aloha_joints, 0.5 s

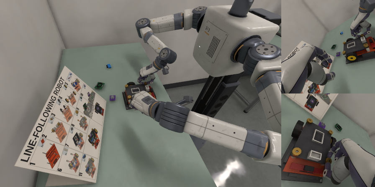R joints 74 24 -96 124 37 -104 113, 438 -41 70, 1 1 -100, 96 -27 1, 5, tips 15 33 107, 19 61 109, 7 45 63, -10 42 56, -22 42 51. L joints 69 67 -70 103 121 -48 -48, 538 210 187, 13 -32 -94, -36 87 -34, 26, tips 15 -26 125, 24 -67 125, 7 -67 126, -10 -40 66, -21 -39 60. Torso joints 720. Base. Camera 646 549 657, -20 -65 -73, -97 25 4
[1.204, 1.169, -1.216, 1.794, 2.114, -0.831, -0.843, 0.27, 0.015, -0.026, 0.125, 0.024, -0.067, 0.125, 0.007, -0.067, 0.126, -0.010, -0.040, 0.066, -0.021, -0.039, 0.060, 1.285, 0.424, -1.668, 2.173, 0.637, -1.819, 1.970, 0.06, 0.015, 0.033, 0.107, 0.019, 0.061, 0.109, 0.007, 0.045, 0.063, -0.010, 0.042, 0.056, -0.022, 0.042, 0.051, 0.720, 0.000, 0.000, 0.000]

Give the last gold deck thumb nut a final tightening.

[1.204, 1.169, -1.216, 1.794, 2.115, -0.831, -0.843, 0.27, 0.015, -0.026, 0.125, 0.024, -0.067, 0.125, 0.007, -0.067, 0.125, -0.010, -0.040, 0.065, -0.021, -0.039, 0.060, 1.285, 0.426, -1.666, 2.174, 0.644, -1.823, 1.970, 0.12, 0.015, 0.027, 0.106, 0.018, 0.065, 0.109, 0.007, 0.045, 0.063, -0.011, 0.043, 0.056, -0.021, 0.041, 0.052, 0.720, 0.000, 0.000, 0.000]
